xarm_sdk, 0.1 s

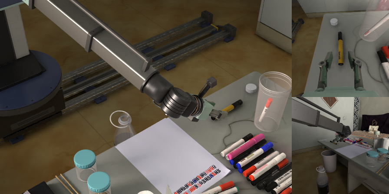R 872 385 457, 0 81 -58, 100 0 0, 46. Camera 1593 -446 1446, -61 45 -65, 60 80 -1
arm.set_servo_cartesian([871.7, 385.3, 456.8, -179.7, -54.4, 89.8])
arm.set_gripper_position(409)

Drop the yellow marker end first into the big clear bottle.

arm.set_servo_cartesian([871.4, 400.3, 441.9, -179.7, -54.4, 89.8])
